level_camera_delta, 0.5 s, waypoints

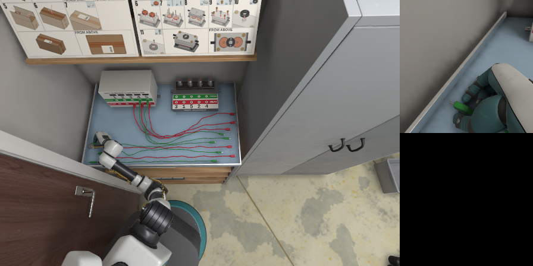R -616 1181 373, -68 71 -16, -23 0 97, 10, tips 16 29 125, 16 65 126, 7 43 74, -10 40 66, -22 39 60. Base. Camera 2094, -1 94 34, 100 1 0

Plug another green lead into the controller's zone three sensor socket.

R501500500500501499491t499509500i501489500m500500500r500500499l500500500 B500500500
